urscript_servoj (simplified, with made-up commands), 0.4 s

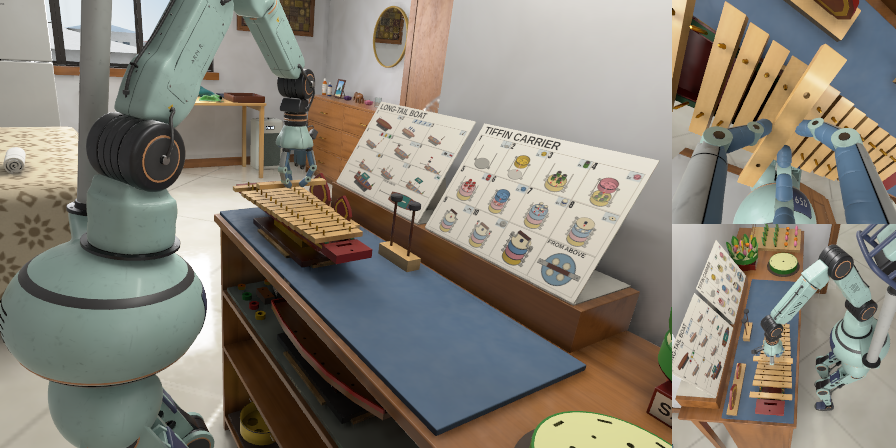R joints -31 21 106 -6 46 125, 395 242 168, 1 -1 -100, 1 -100 1, 29, tips 0 -24 146, 19 12 146, -19 11 146. Torso joints 289. Base. Camera -144 -860 501, 49 80 -34, 86 -50 7
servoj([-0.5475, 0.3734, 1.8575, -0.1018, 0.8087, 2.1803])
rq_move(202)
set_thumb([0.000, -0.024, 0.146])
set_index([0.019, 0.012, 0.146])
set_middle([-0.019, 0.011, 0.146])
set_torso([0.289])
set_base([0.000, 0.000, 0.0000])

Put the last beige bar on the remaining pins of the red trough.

servoj([-0.7104, 0.4998, 1.6490, -0.1062, 0.8992, 2.3375])
rq_move(228)
set_thumb([0.000, -0.013, 0.142])
set_index([0.016, 0.006, 0.144])
set_middle([-0.016, 0.004, 0.143])
